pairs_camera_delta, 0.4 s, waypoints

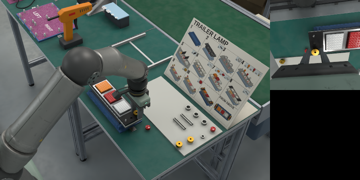R 7 91 1343, -1 71 71, -56 -59 58, 33. Base. Camera 1089, 1 -71 -70

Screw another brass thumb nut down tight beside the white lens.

position x=+0 y=+1 z=+0 rotation rx=-0.2 ry=+0.0 rz=+0.1 grip=-14 | base forward=+0 left=+0 turn_left=+0.0
